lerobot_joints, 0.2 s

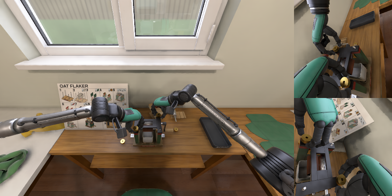R joints 37 36 -40 112 54 -74 -3, 460 -66 155, -1 0 -100, 61 79 0, 27, tips 15 26 124, 24 68 125, 6 68 125, -10 41 66, -21 39 60. L joints 68 57 -82 130 57 -54 25, 375 56 157, 0 -1 -100, -62 78 0, 27, tips 15 -26 124, 24 -68 125, 6 -68 125, -10 -40 66, -22 -39 60. Torso joints 321. Head 0 38. Camera 110 0 585, 75 0 -66, 0 -100 0
{"right_j1.pos": 37.2, "right_j2.pos": 35.7, "right_j3.pos": -39.9, "right_j4.pos": 111.6, "right_j5.pos": 53.9, "right_j6.pos": -74.3, "right_j7.pos": -3.4, "right_grip.pos": 28, "right_thumb_x.pos": 15.0, "right_thumb_y.pos": 26.1, "right_thumb_z.pos": 124.4, "right_index_x.pos": 23.9, "right_index_y.pos": 68.2, "right_index_z.pos": 125.2, "right_middle_x.pos": 6.2, "right_middle_y.pos": 68.1, "right_middle_z.pos": 125.0, "right_ring_x.pos": -10.0, "right_ring_y.pos": 40.5, "right_ring_z.pos": 66.5, "right_little_x.pos": -21.3, "right_little_y.pos": 39.2, "right_little_z.pos": 59.6, "left_j1.pos": 68.0, "left_j2.pos": 57.4, "left_j3.pos": -81.7, "left_j4.pos": 129.8, "left_j5.pos": 56.9, "left_j6.pos": -53.9, "left_j7.pos": 25.1, "left_grip.pos": 28, "left_thumb_x.pos": 15.0, "left_thumb_y.pos": -26.1, "left_thumb_z.pos": 124.3, "left_index_x.pos": 23.9, "left_index_y.pos": -67.7, "left_index_z.pos": 125.3, "left_middle_x.pos": 6.3, "left_middle_y.pos": -67.7, "left_middle_z.pos": 124.9, "left_ring_x.pos": -10.0, "left_ring_y.pos": -40.3, "left_ring_z.pos": 66.0, "left_little_x.pos": -21.6, "left_little_y.pos": -39.1, "left_little_z.pos": 59.8, "t1.pos": 320.5, "pan.pos": 0.0, "tilt.pos": 38.1}

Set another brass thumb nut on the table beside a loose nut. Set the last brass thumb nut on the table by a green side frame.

{"right_j1.pos": 37.2, "right_j2.pos": 35.7, "right_j3.pos": -39.9, "right_j4.pos": 111.6, "right_j5.pos": 53.9, "right_j6.pos": -74.3, "right_j7.pos": -3.4, "right_grip.pos": 18, "right_thumb_x.pos": 15.0, "right_thumb_y.pos": 31.2, "right_thumb_z.pos": 124.4, "right_index_x.pos": 23.9, "right_index_y.pos": 64.2, "right_index_z.pos": 125.2, "right_middle_x.pos": 6.2, "right_middle_y.pos": 63.1, "right_middle_z.pos": 125.0, "right_ring_x.pos": -10.0, "right_ring_y.pos": 40.0, "right_ring_z.pos": 66.2, "right_little_x.pos": -20.7, "right_little_y.pos": 39.3, "right_little_z.pos": 59.1, "left_j1.pos": 68.1, "left_j2.pos": 57.3, "left_j3.pos": -81.7, "left_j4.pos": 129.8, "left_j5.pos": 56.9, "left_j6.pos": -53.9, "left_j7.pos": 25.1, "left_grip.pos": 18, "left_thumb_x.pos": 15.0, "left_thumb_y.pos": -31.1, "left_thumb_z.pos": 124.3, "left_index_x.pos": 23.9, "left_index_y.pos": -62.7, "left_index_z.pos": 125.3, "left_middle_x.pos": 6.3, "left_middle_y.pos": -63.7, "left_middle_z.pos": 124.9, "left_ring_x.pos": -9.7, "left_ring_y.pos": -40.3, "left_ring_z.pos": 65.9, "left_little_x.pos": -21.4, "left_little_y.pos": -38.9, "left_little_z.pos": 60.0, "t1.pos": 320.5, "pan.pos": -0.1, "tilt.pos": 38.1}
